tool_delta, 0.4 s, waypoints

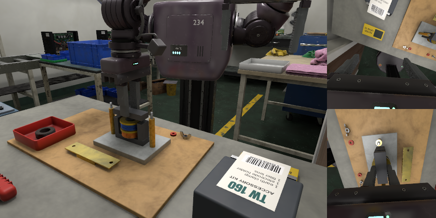R -80 184 474, 0 100 0, -54 0 -84, 26. L 179 37 430, 0 100 0, -94 0 34, 110. Base. Camera 288, 0 36 93, 100 1 0

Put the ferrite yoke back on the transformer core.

R500500504500500500474 L500500500 B500500500
